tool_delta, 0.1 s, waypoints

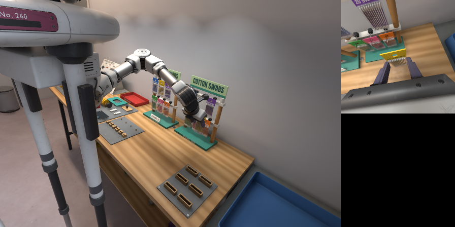R 189 414 746, 44 78 43, 70 0 -71, 45. Base. Camera 1404, 4 45 89, 100 -10 0

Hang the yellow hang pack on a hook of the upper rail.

R566427498501503500499 B500500500
